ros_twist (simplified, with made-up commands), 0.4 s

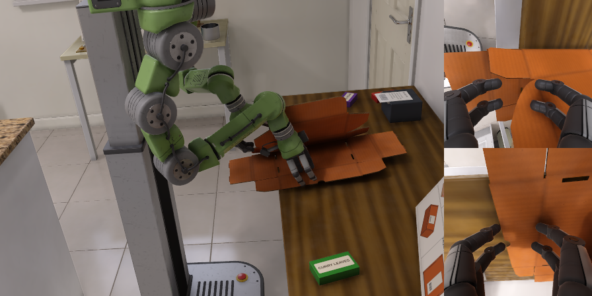R 391 -50 33, 39 1 -92, 0 100 1, 59, tips 18 -37 147, 18 38 147, -18 31 146, -18 -31 146. L 262 82 68, 44 -5 -90, 90 6 43, 48, tips 19 32 131, 18 -32 131, -18 -32 131, -18 28 129. Base. Camera 295 -1319 849, -10 87 -49, 99 6 -11

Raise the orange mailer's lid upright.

right_twist: {linear: {x: 0.003, y: -0.003, z: -0.001}, angular: {x: 0.01, y: 0.00, z: 0.00}}
right_gripper: {position: 0.049}
right_thumb: {thumb_x: 0.000, thumb_y: -0.014, thumb_z: 0.001}
right_index: {index_x: 0.000, index_y: 0.017, index_z: 0.001}
right_middle: {middle_x: 0.000, middle_y: 0.022, middle_z: 0.003}
right_ring: {ring_x: 0.000, ring_y: -0.023, ring_z: 0.003}
left_twist: {linear: {x: 0.003, y: -0.007, z: -0.005}, angular: {x: -0.01, y: -0.01, z: 0.00}}
left_gripper: {position: 0.049}
left_thumb: {thumb_x: 0.000, thumb_y: 0.000, thumb_z: 0.002}
left_index: {index_x: 0.000, index_y: 0.000, index_z: 0.000}
left_middle: {middle_x: 0.000, middle_y: 0.000, middle_z: 0.000}
left_ring: {ring_x: 0.000, ring_y: 0.018, ring_z: 0.002}
cmd_vel: {linear: {x: 0.001, y: -0.001}, angular: {z: -0.001}}
